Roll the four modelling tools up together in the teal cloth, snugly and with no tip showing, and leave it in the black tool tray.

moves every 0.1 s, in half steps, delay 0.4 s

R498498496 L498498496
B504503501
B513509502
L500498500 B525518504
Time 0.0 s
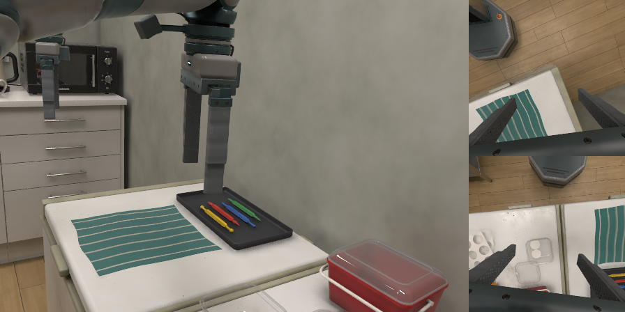C516 R496552392500600500468500595128e451499321 L392557509500600500468500595128e312518502

B536527507
B544533509
B549536509
B549536509
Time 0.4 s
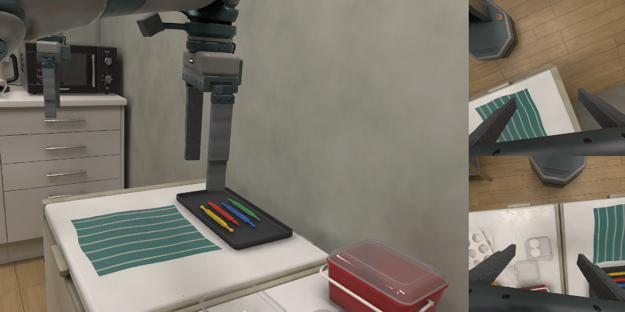C516 R498551395500600500468500595128e452499324 L393557511500600500468500595128e313518504

B545533508
B537527507
B526520505
B514511503
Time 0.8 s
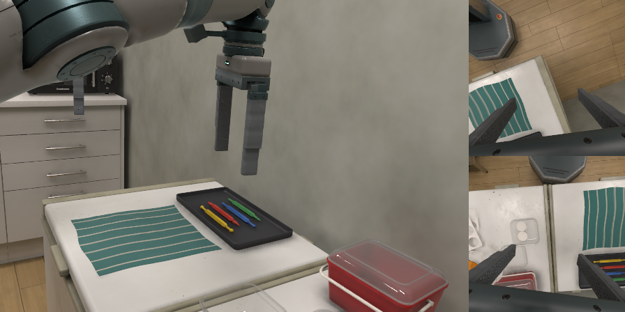C516 R510552420500600499466500594128e465499344 L402558533500600500466500594128e322518521

L495494493
hold
hold
hold
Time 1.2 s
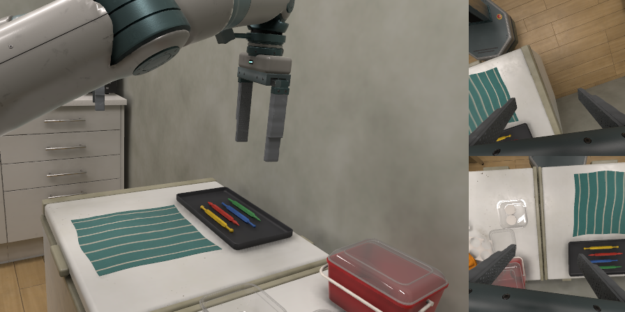C516 R519552437500600499464500593128e476498362 L409558549499600500464500593128e329518537

hold
hold
hold
hold
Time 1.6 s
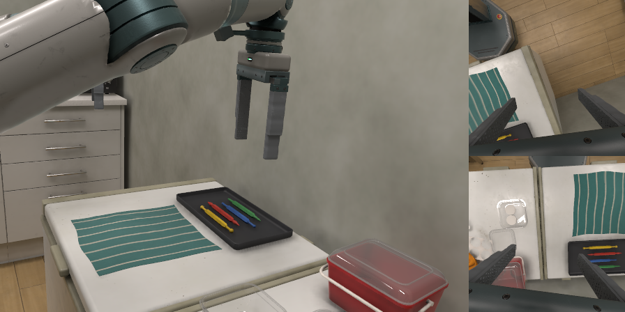C516 R518551436500600500464500593128e476498363 L408557548500600500464500593128e329518538

hold
hold
hold
R493516496500514500460 L515504492500506500500
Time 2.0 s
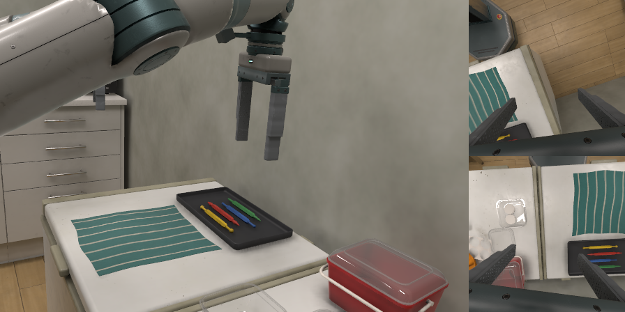C516 R519552437500600500464500593128e476499364 L409557549500600500464500593128e329518538

R488532493500530500460 L534512484500514500500e532502506
R484548491500542500460 L564524473500526500500e556500508
R485552493500548500460 L588534464500534500500e576492506
R484554494500548500462 L604542460500540500500
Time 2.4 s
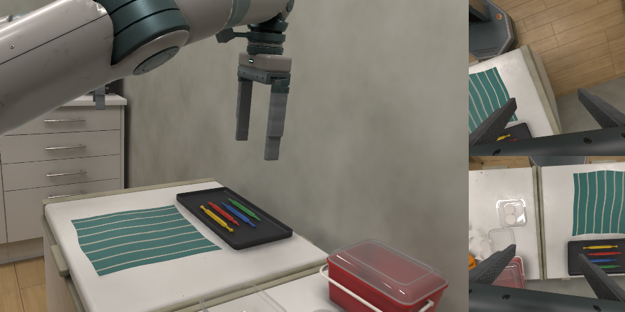C516 R519552437500600500464500593126e477499364 L409557549500600500464500593128e329518538

R482554493502550501500 L613544456501544498500
R481554492502550501500 L617546455501546498500
R481554492503550500500 L617546455500546497500
R482554493500548500500 L617546455500544497500e609480485
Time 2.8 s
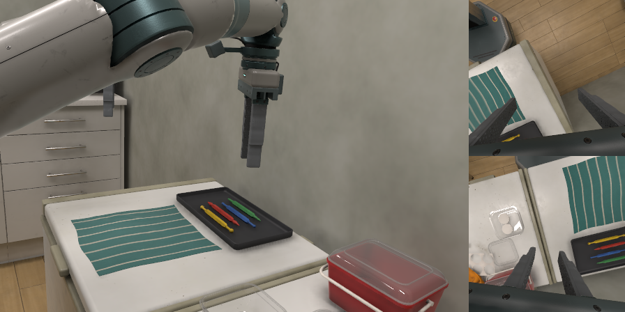C516 R517559436500600499487501599035e478499361 L420562545499600500478500598128e337518539

R482554493500548500500 L617546455500544497500e610484481
R482554493500548500500 L618546456500546497500e614488476
R482554493500550500500 L618546456500546497500
R482554493500550500500e502504501 L618546456500546497500
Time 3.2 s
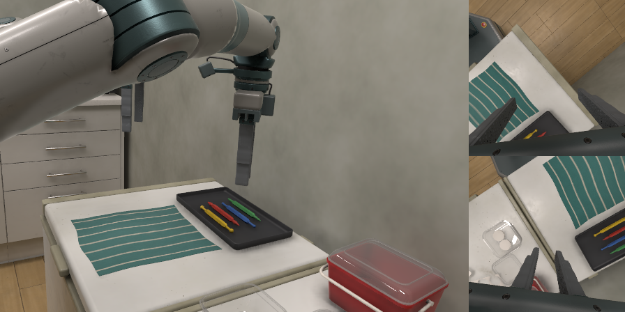C516 R514569436500600500515500599034e480500357 L439570538499600500504500600128e353513538

R482554493500550500500e500504503 L617546455501546498500
R482554493501548498500e502504504 L615546456501546498500
R482554493503548500500e502506504 L615546456501544498500
R482554493502548501500 L618546456500544497500
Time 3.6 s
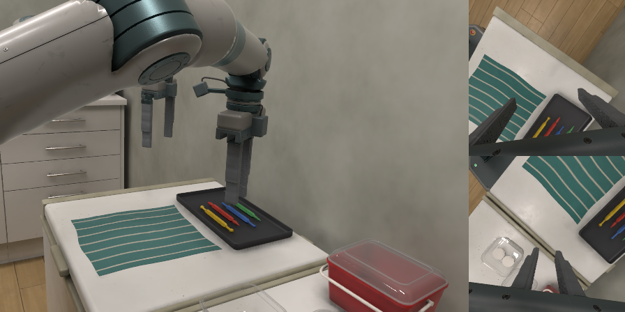C516 R512577435500600500539500592034e481500356 L456577532499600500526501597128e371511534

R482552493502548501500 L618546456500544497500
R481550495500546500500 L618546456500546497500
R484546494500542500500e508518506 L615544456503546497500e619544430
R488530495500528500500e509518505 L610542459503544497500e613544425
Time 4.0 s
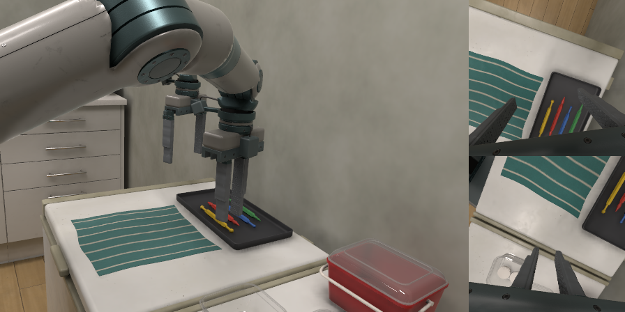C516 R509588434500600500566500575034e481500356 L478586524499600500553501585128e391513528

L600538462503538497500
R497502497 L578528469501530498500
L552518479501520498500
L527508489
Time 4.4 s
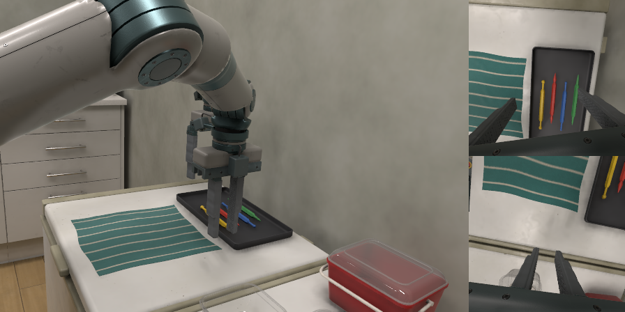C516 R506596434500600500583500556034e481501356 L498594517499600499573501568128e410520519

L510502495
hold
hold
hold
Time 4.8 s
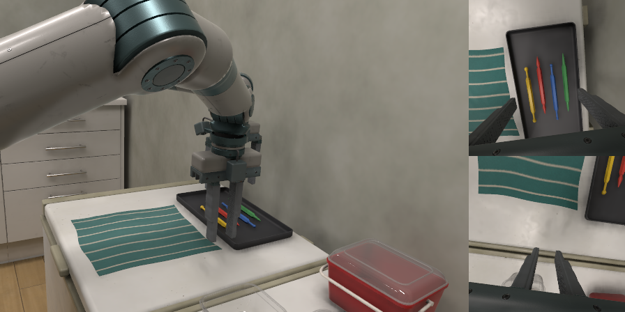C516 R506598433500600500585500553034e481502356 L510600512499600500584501555128e425526508

hold
hold
R498496496 L497494497
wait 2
R498498496
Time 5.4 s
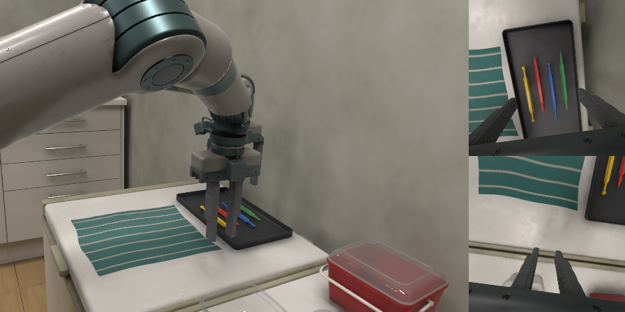C516 R506597434500600500585500553034e481502356 L511600512500600500584500554128e426527507

R498498496500502500500 L497496497
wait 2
R498498499 L498524496500502500500
L498552493
L498586493e510546501
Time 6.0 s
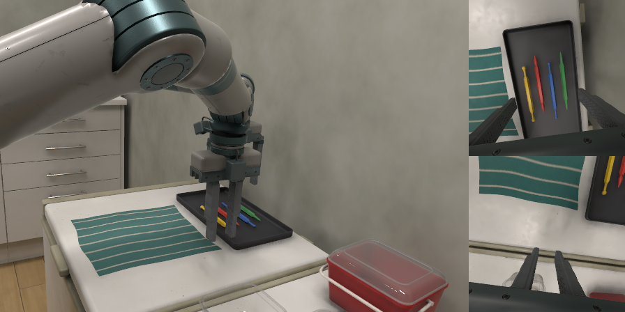C516 R506597433500600500585500553034e481501356 L511600512500600500584500554128e426527507

L498598493e509554502
L497590495e511548499
L497568495
L497540497
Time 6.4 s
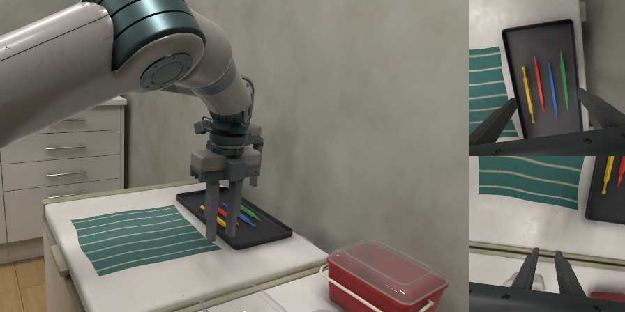C516 R506597433500600500585500552034e481501356 L511601512500600500584500554128e426528508

L497520497501500498478
hold
L497498500501500498460
L497496500500500500480
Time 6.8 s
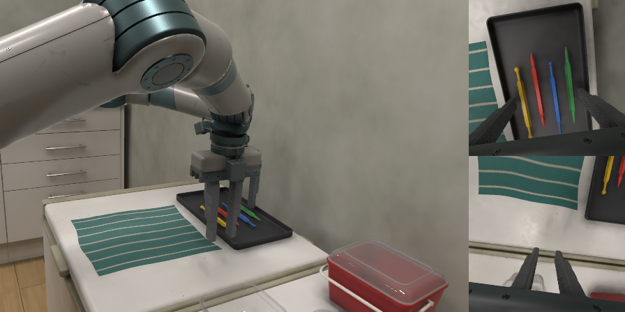C516 R506597433500600500585500552034e481501356 L511618511500600500584500553128e427535508

L497496500500500500480
L497496500
L497498500500500500490
hold
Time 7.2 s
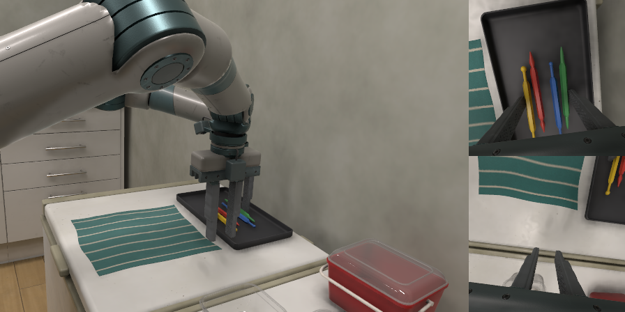C516 R506597433500600500585500552034e481501356 L511621512500600500584500554088e426537509

L497498500500500500495
L496496499
L494496500
hold
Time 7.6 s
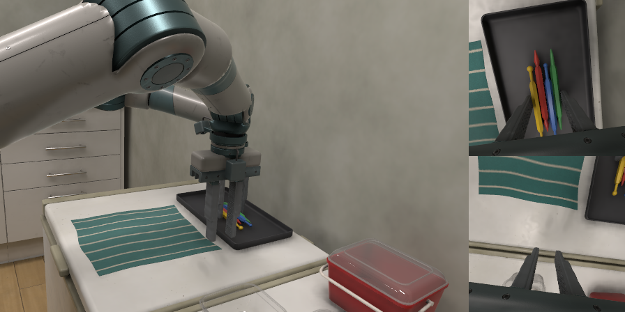C516 R506597433500600500585500552034e481501356 L511620512500600500584500554058e426537509

hold
hold
hold
L500498497500500500486
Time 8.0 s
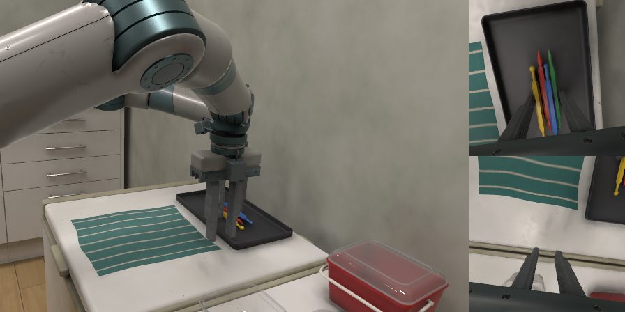C516 R506597433500600500585500552034e481501356 L510621512500600500584500554053e426537510

hold
hold
hold
hold
hold
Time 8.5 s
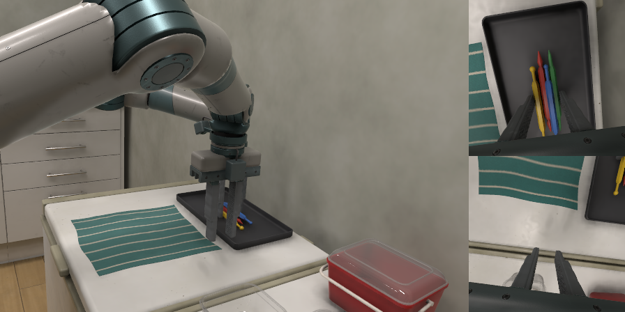C516 R506597433500600500585500552034e481501356 L510620513500600500584500554046e426537510

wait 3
L497498497
hold
hold
L495472496
L491450492
L467436477
L437444457e449448536
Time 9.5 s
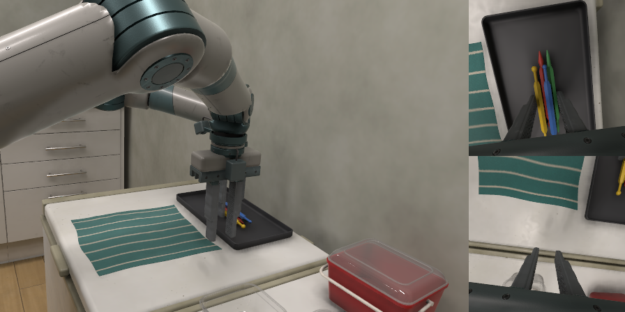C516 R506597433500600500585500552034e481501356 L510621513500600500584500553042e426537510

L411464441e434446547
L396482431e429452547
L390494428
L389500427499502502500
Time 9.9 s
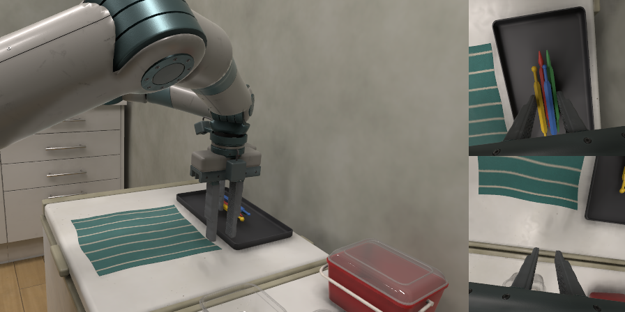C516 R506597433500600500585500552034e481501356 L508614511500600500584500554042e424533511

L389500427e439476535
L389500424
L390500426
L392506427
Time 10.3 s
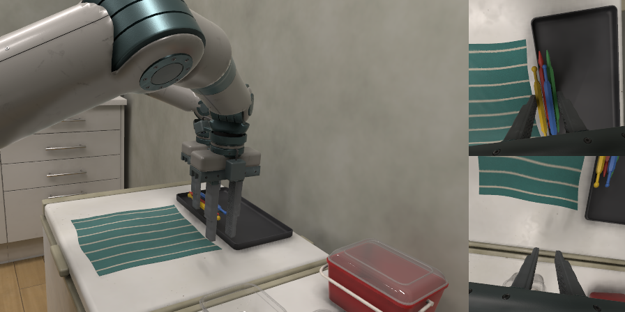C516 R506597433500600500585500552034e481501356 L491611500501600501585499553042e412524519

L408524441e470500517
L429544454e488512511
L459552471e503520505
L480548483e510524503
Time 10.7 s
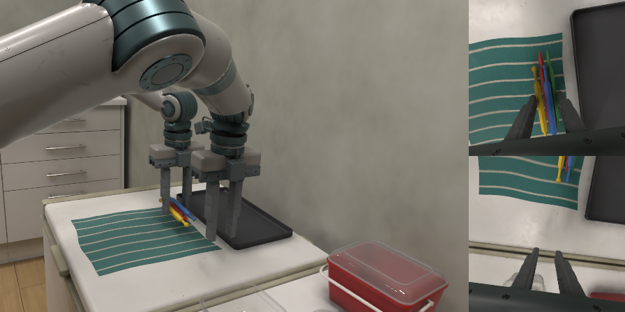C516 R506597433500600500585500552034e481502356 L473611488501600501585499553042e401520525

L492532494
L497518497500500500510
hold
hold
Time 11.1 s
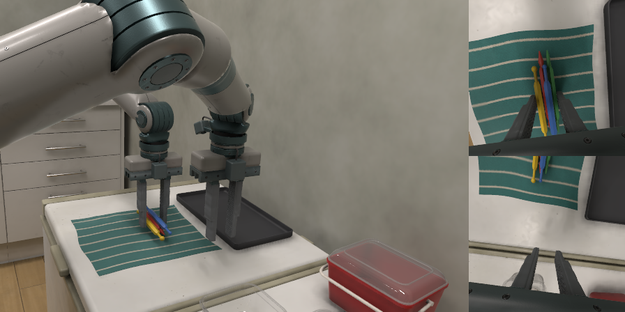C516 R506597433500600500585500552034e481502356 L463618482500600500585499553042e397521528

hold
L500494497
L498470499
R497500500 L499444504500500500482
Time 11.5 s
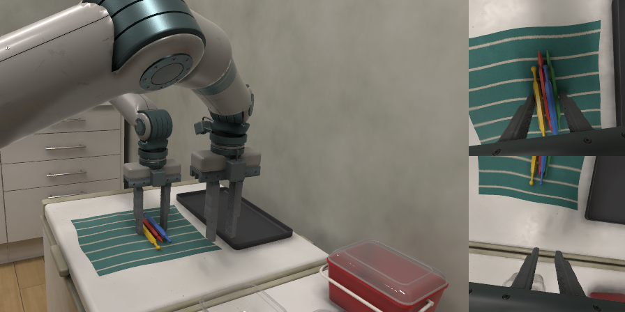C516 R506597433500600500585500552034e481502356 L462621481500600500585500553052e398523528

R494504516 L503430534
R492510535 L506434570e459484515
R488518555 L510454606e454498521
R484522565 L512474625e458510522
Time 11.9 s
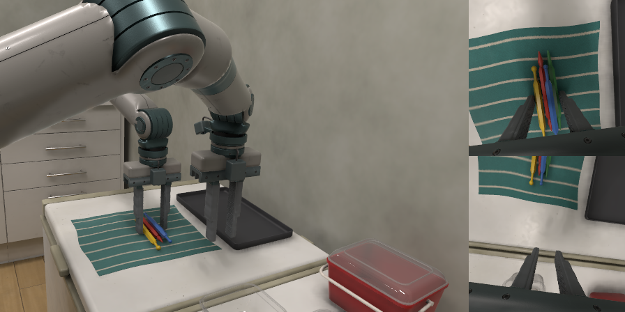C516 R506597433500600500585500552034e481502356 L462619481500600500585500553048e398522528

R483524570 L513488631e462520523
R483522570 L512492628e472520518
R483522570501498498500 L511494608
R483522570 L507496585
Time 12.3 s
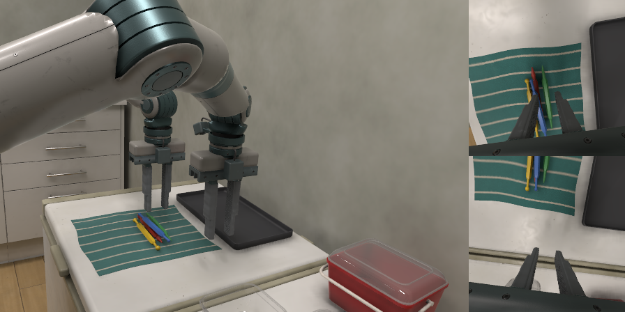C516 R505599439500600500585500552034e481504361 L464610493500600500585500553034e391519530

R483522570 L506496549
R483522570
R484520562e485560561
R487516552 L498498499
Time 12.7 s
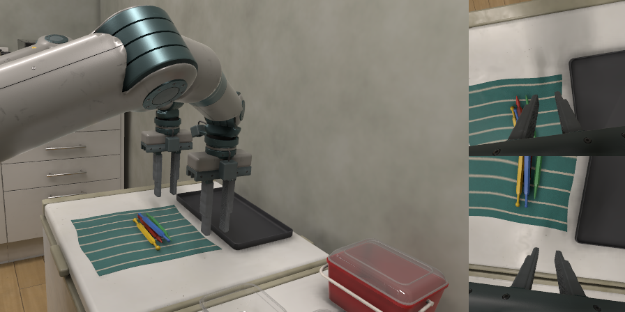C516 R502603452500600500585500552034e478509372 L466609514500600499585500553034e385522534

R491510532
hold
hold
R498498499
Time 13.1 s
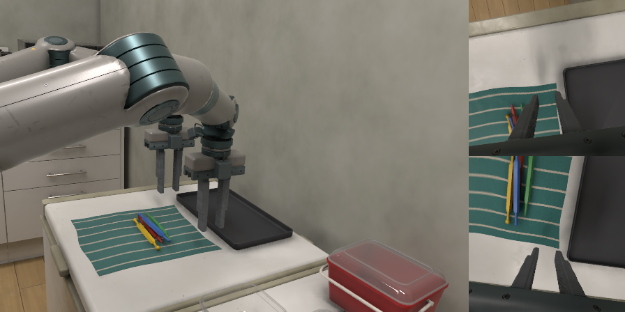C516 R499607463500600500585500553034e475517383 L466609518500600500585500553034e384523534

hold
hold
R501522498 L500520497
R503544497 L501544498
R503564497 L501562498
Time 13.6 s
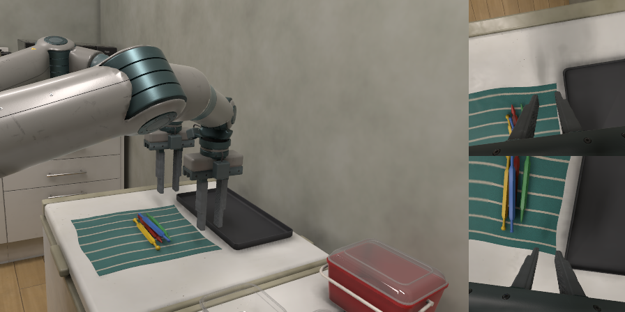C516 R499608466500600500585500553034e474521387 L466609518500600500585500553034e384523534

R503566497 L501564498e518528500
R501558496e512554505 L500556497
R500544497e511550499 L498542496
R498526496 L498526496
R497512497502500501494 L500512497500500500494
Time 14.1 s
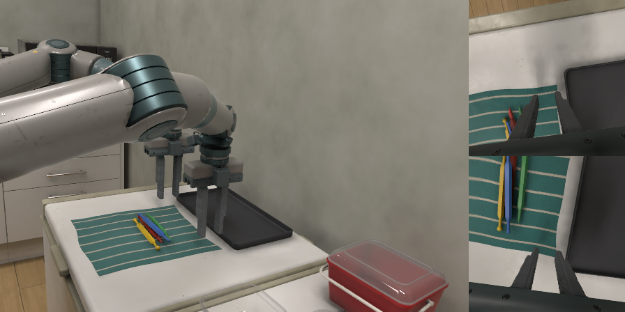C516 R499614467500600500585500553034e475524387 L467614518500600500585500553034e385526535

R495512496 L497510497
R494512495500500500490 L497510497500500500490
R494512495 L494510495500500500490
R492512494500500500490 L492510494500500500492
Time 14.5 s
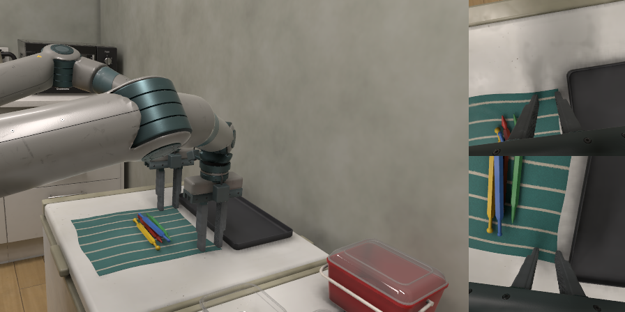C516 R500622466500600500585500553034e477531387 L467622518500600500585500553034e387529535

R491512492 L490510494
R491512492500500500492 L490510494500500500493
R488512490500498500493 L486510491500500500494
R485512487 L485510490
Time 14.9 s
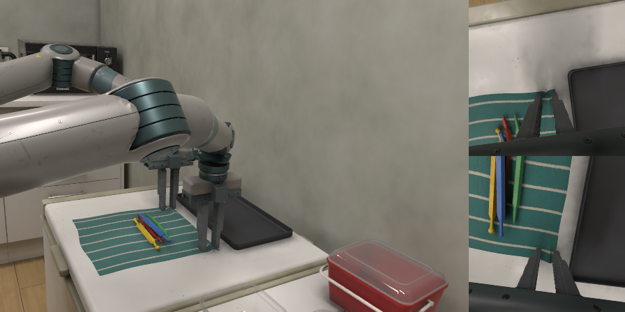C516 R499622466500600500585499553024e477531387 L466622518500600500585500553020e387529535

R485512487 L485510490499500502495
L485510490
hold
R491512492497500503500
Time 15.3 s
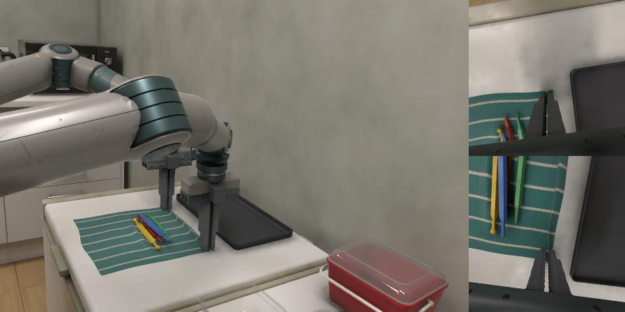C516 R498622466501600501585499553007e477530386 L465622517501600501585499553004e386529535

hold
hold
hold
hold
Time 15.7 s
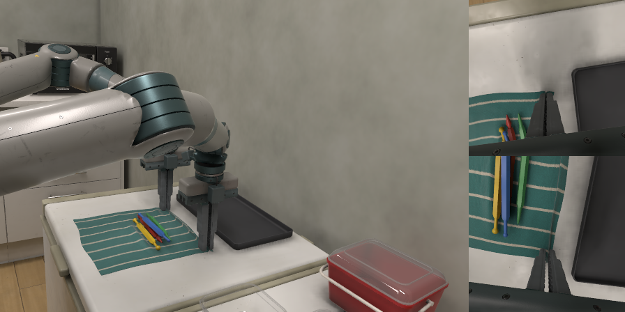C516 R497622465501600501585498553007e478529385 L465622517501600501585499553002e385529536

R485492490 L485490493
R480472486 L479470488
R476448482 L476448485
R474430481500500500495 L474430484
R468428476 L468430479e473468501
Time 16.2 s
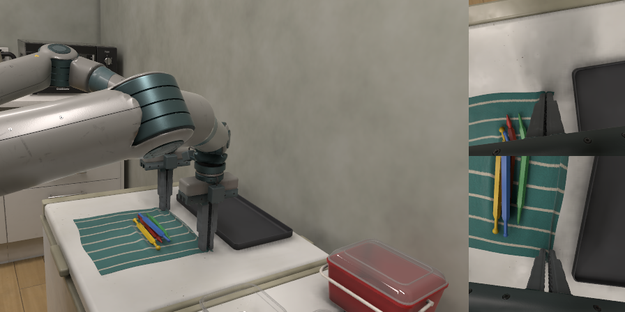C516 R497622465501600501585499553007e478529385 L465622517501600501585499553002e385529536

R462438473 L462438476
R461456475 L462454473
R473474482
hold
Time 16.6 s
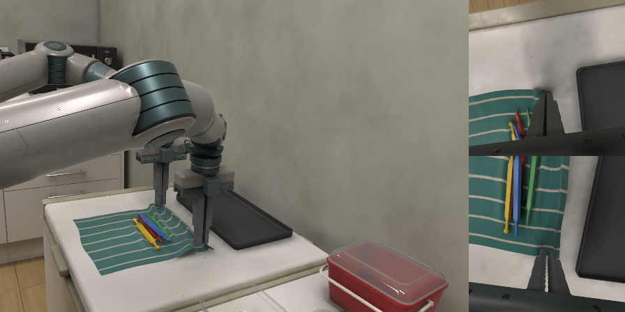C516 R494616463500600500585500553000e478523382 L461616515500600500585500553002e381526536

L495498496
hold
hold
hold
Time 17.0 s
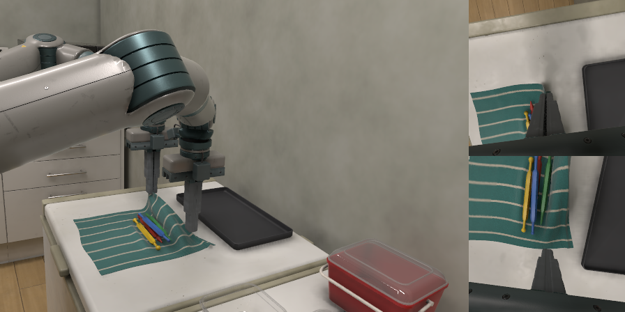C516 R488607459501600500585499553000e478515378 L455607511500600500585500553002e376522537

R508510512500488500534
R520524530500476500500
R528538547500464500500
R531544553500460500500
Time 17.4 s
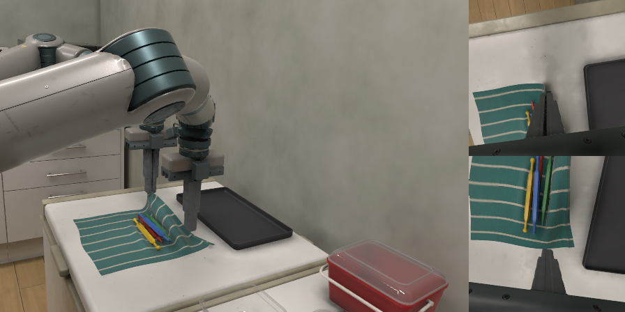C516 R488607459500600500585500553000e478515378 L455607511500600500585500553002e376522537

R526550543501466498500
R518554528501476498500
R510552513 L498496496
R502542504
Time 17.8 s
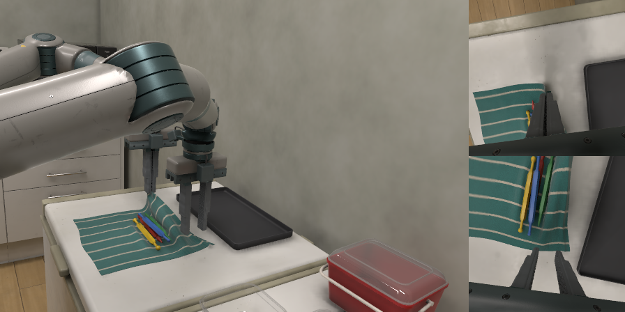C516 R490609462500600500580500560034e477521382 L455607511500600500585500553002e376522537

R500528500
R500514497500500500494
R497508495500500500500
R495508493500500500490
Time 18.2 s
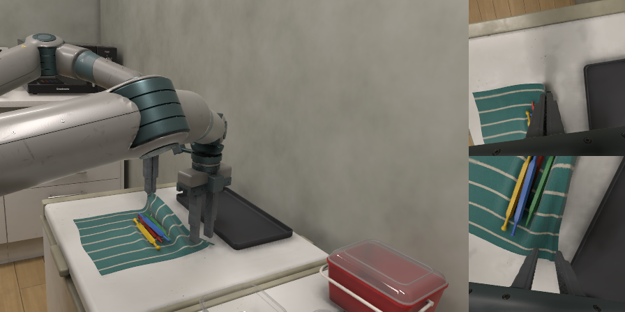C516 R494619470500600500568500574034e476531388 L455607511500600500585500553002e376522537

R494508492500500500490
R492508491500500500493
R490508487
R490508487500500500493
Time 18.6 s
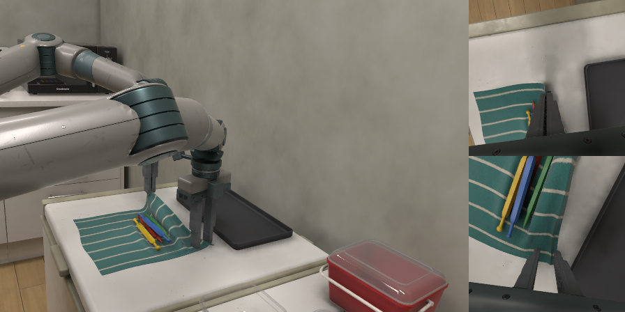C516 R495622470500600500567500574029e476533389 L455607511500600500585500553002e376522537

R487508484499500502494
R487508484
R487508484499500502495
hold
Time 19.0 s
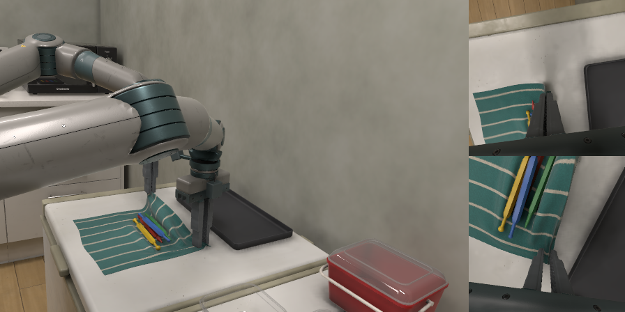C516 R494622469501600500567499574013e476532388 L455607511500600500585500553002e376522537

hold
hold
hold
R495488488499510502500 L498498499500500500532
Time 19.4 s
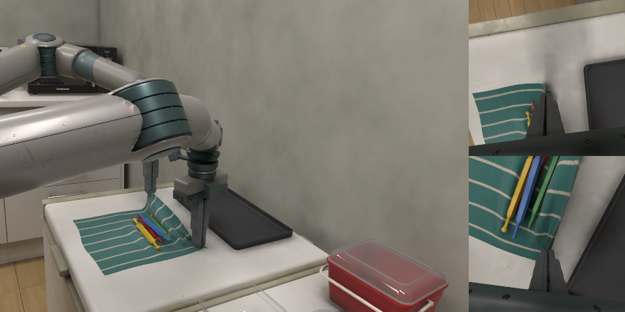C516 R493622468501600500567499574003e477531386 L455607511500600500585500553002e376522537

R491466482499520502500
R491444477500528500500
R488430474500532500500e497444479 L500496497
R482432469500532500500
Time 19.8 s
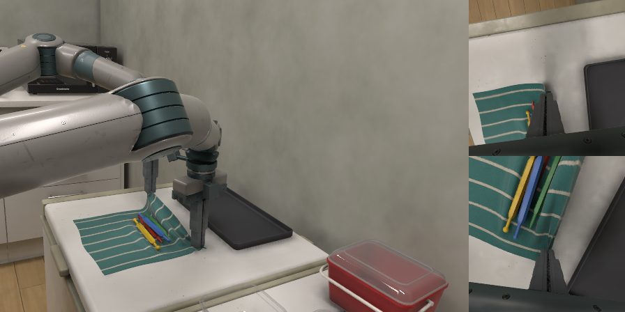C516 R492622468501600500567499574003e477530386 L455607511500600500585500553005e376522537

R474438462499532502500 L497496495
R461452459 L482492487
R451468456 L467488477
R442484457500504500500 L450492469
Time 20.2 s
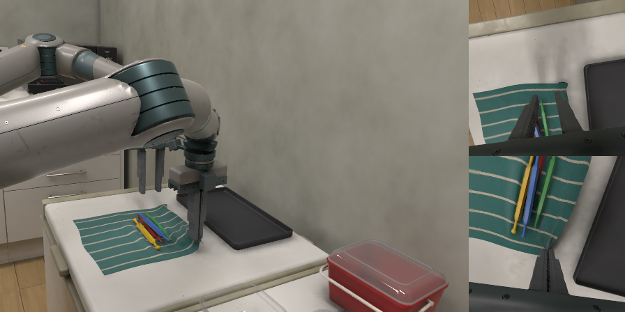C516 R491614464501600500578499563003e478524383 L455607511500600500585500553034e376522537

R438500456 L443502462
R441518461 L443518462
R449534465 L449532465e477512509
R465544476 L465544476
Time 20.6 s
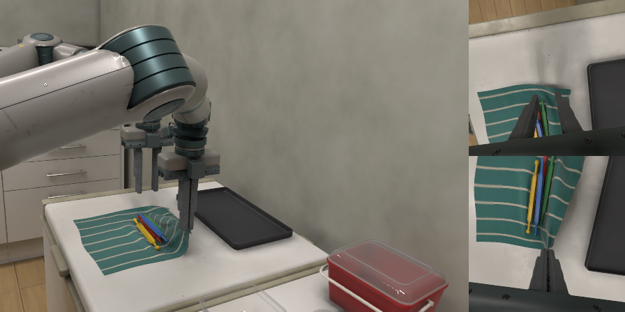C516 R485606458500600500584500554003e478514377 L452606509500600500585500553034e374522537

R482546485e505518507 L480546486e499526507
R492536494e504518508 L492536494e505532507
R497520497502500501532e502514507 L497520497500498500500e502530507
hold
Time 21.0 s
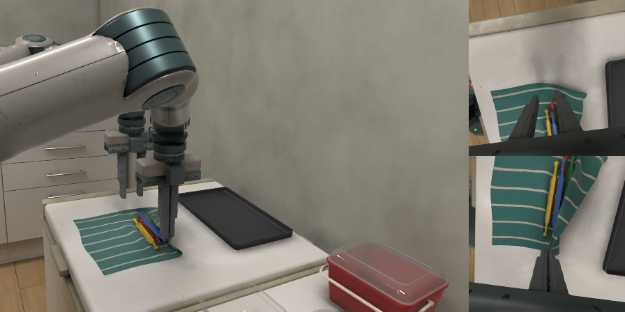C516 R476610452501600500585499553003e478510373 L443610504500600500585500553034e368524539

hold
R500498497
R498496496 L495496496
R485488490 L482488490
